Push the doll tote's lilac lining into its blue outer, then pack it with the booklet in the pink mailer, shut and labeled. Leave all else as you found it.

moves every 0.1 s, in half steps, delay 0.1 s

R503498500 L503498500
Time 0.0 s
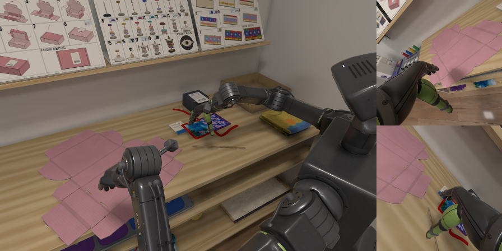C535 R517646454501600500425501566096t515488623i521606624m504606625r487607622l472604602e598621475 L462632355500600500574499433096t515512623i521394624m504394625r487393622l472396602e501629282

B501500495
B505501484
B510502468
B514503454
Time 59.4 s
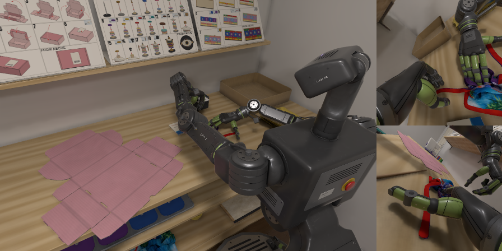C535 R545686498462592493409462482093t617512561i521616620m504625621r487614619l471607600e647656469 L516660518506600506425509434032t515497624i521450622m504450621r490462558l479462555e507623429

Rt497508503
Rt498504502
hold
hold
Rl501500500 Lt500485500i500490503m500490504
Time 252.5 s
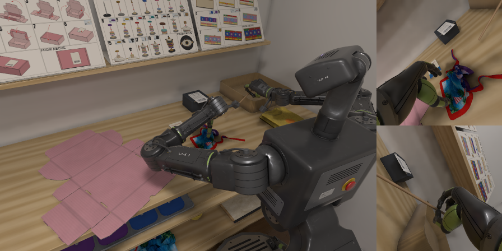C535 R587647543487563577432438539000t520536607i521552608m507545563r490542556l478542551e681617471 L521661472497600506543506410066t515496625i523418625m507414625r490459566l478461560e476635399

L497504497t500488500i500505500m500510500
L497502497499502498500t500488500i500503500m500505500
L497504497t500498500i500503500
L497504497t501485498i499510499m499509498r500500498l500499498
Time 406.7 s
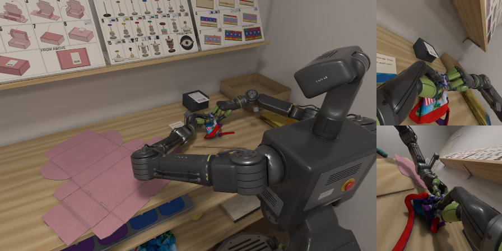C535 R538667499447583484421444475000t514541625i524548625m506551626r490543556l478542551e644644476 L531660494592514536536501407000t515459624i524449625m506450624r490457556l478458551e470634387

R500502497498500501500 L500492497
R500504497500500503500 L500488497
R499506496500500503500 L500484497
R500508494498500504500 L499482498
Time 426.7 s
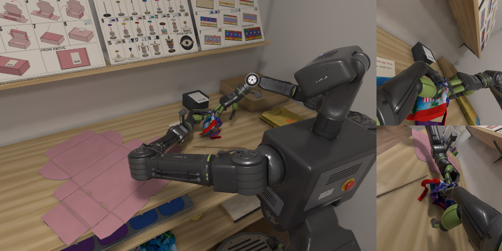C535 R550661499493600498405492470075t515516624i523606624m507607625r490540566l479539560e645622482 L528653493593504536536500407000t516459624i524449625m506451623r490457556l478458551e468632385

R501460502506500485500e477454504 L502488499504500489500
R501460502506500485500 L502488499504500489500
R500462500504500483500 L500488497505500491500
R500464500504500486500 L502488499504500492500
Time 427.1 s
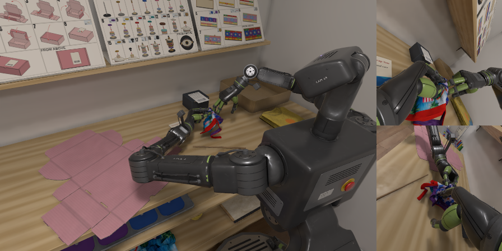C535 R551653500504600502405504470075t515516624i523606624m507607625r490540566l479539560e641613482 L528651493593495536536500407000t516459624i524449625m506451623r490457556l478458551e469635384

R502472499504500489500 L502490499502500493500
R502480499504500492500 L503492497502500496500
R502490499
hold
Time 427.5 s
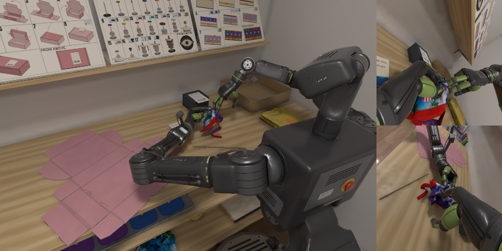C535 R551647500513599504405514471075t515516624i523606624m507607625r490540566l479539560e636607482 L527649493593490536536500407000t516459624i524449625m506451623r490457556l478458551e469636384

hold
hold
hold
hold
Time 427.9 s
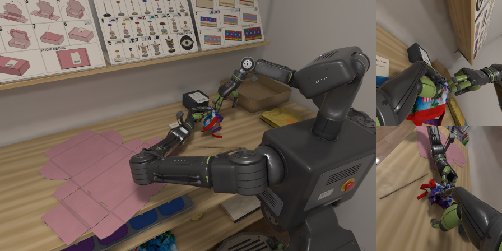C535 R551647500513599505405514470075t515516624i523606624m507607625r490540566l479539560e636607482 L528649493593490536536500407000t516459624i524449625m506451623r490457556l478458551e469636384

hold
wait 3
Lr500502506l502501506
Lr500501508l502501507
Lr500501508l502500507
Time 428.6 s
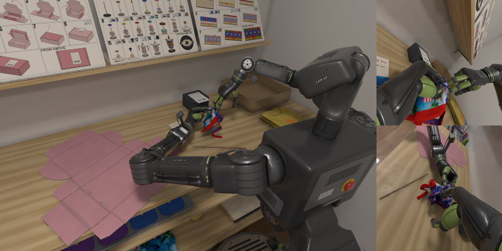C535 R551647500513599505405514470075t515516624i523606624m507607625r490540566l479539560e636607482 L527649493593490536536500407000t516459624i524449625m506451623r490459559l479459554e469636384

Lr499500509l501500508
Lr499499509l501499508
Lr499498509l500499508
Lr500499508l501498508
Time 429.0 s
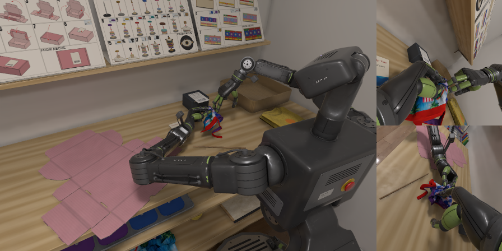C535 R551647500513599505405514470075t515516624i523606624m507607625r490540566l479539560e636607482 L527649493593490536536500407000t516459624i524449625m506451623r489458571l480459565e469636384

Lr500500506l501499506
Lr500501505l501500505
Lr500502505l501500505
Lr500502505l501500505
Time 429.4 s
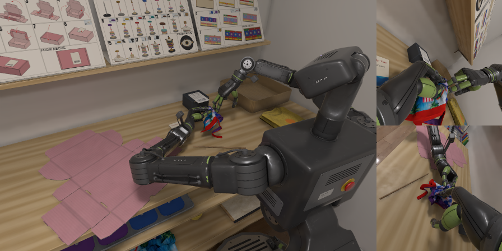C535 R551647500513599505405514470075t515516624i523606624m507607625r490540566l479539560e636607482 L527649493593490536536500407000t516459624i524449625m506451623r489457580l480459573e469636384

Lr500501505l501500505
Lr500501505l502500504
R500494506 Lr500501505l502500504
R499488514498498501500 Lr500501505l502500504
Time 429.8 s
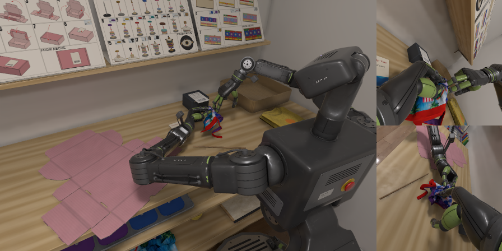C535 R551647500513599505405514470075t515516624i523606624m507607625r490540566l479539560e636607482 L528649493593490536536500407000t516459624i524449625m506451623r489459588l481459579e469636384

R495480522498494504500 Lr500501505l501499505
R493474532498492504500 Lr500500505l501499505
R491468539498494504500 Lr500500505l501498505
R489468540500494506500 Lr500499505l501498505
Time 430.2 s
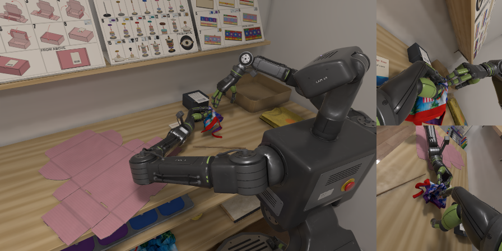C535 R550643507511599503407511466075t515516624i523606624m507607625r490540566l479539560e632606481 L528649493593490536536500407000t516459624i524449625m506451623r489459595l481459585e469636384

R491470539500492506500 Lr500499505l500498505
R493472535500492503500 Lr500499505l500497505
R493478526500494503500 Lr500499505l500497505
R496484517 Lr500498505l501497505
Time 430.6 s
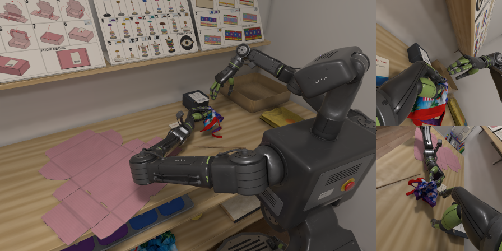C535 R547637515507600503408508461075t515516624i523606624m507607625r490540566l479539560e621603479 L527649493593490536536500407000t516459624i524449625m506451623r489458602l479458592e469636384

R501492507 Lr500498505l502498504
L503496500r500498505l503497504
Lr500498505l502496504
Lr499498505l502496504
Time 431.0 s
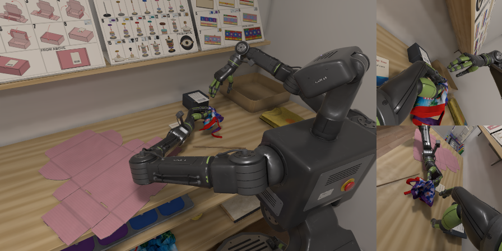C535 R546635517506600503408507460075t515516624i523606624m507607625r490540566l479539560e616601477 L527649493593490536536500407000t516459624i524449625m506451623r489455610l479454599e469636384

Lr499497505l502496504
Lr499497505l501496503
Lr500497504l501495503
Lr500496504l501495503
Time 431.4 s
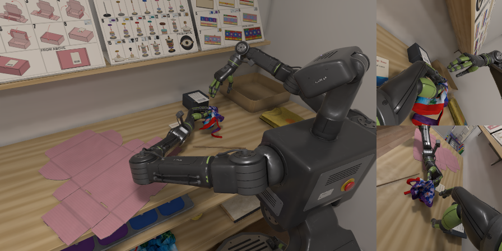C535 R546635517506600503408507461075t515516624i523606624m507607625r490540566l479539560e616601477 L527649493593490536536500407000t516459624i524449625m506451623r488451616l479450603e469636384

Lr500496504l501496503
Lr499496504l501496503
Ll500496503
Ll500495503
